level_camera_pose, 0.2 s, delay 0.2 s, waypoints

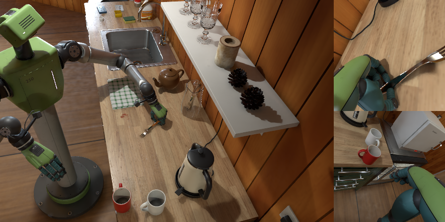R -369 925 538, 0 100 0, 91 0 -42, 96, tips 15 -12 123, 21 106 124, 4 106 125, -13 107 122, -28 104 102. L 46 1181 1005, 0 100 1, -80 0 60, 6, tips 17 -31 106, 18 -60 108, 7 -43 73, -10 -40 65, -21 -39 59. Camera 1177, 6 73 68, 100 -9 0
R408731385500600500591500458096t500500500i500500500m500500500r500500500l500500500 L512795501500600501420500560006t500500500i500500500m500500500r500500500l500500500

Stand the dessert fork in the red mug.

L511795501500600501420499560000t501496498i501505498m500500496r500500496l500500497
